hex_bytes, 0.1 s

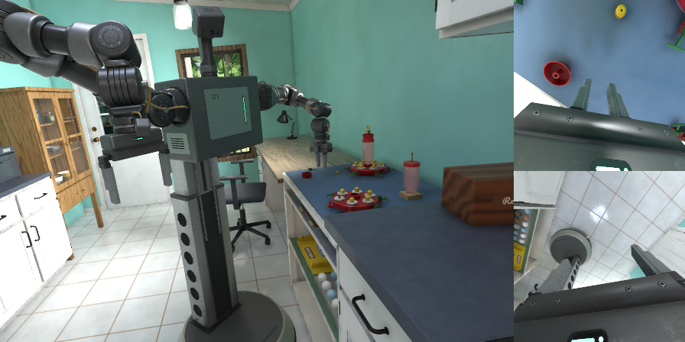R -258 171 596, 0 100 0, -63 0 -77, 110. L 303 394 1508, 0 100 0, 64 0 -77, 30. Base. Camera 481, -2 25 97, 100 10 0

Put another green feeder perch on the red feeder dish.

8008008008008008000008966F18117FD7F9844BB3800800800
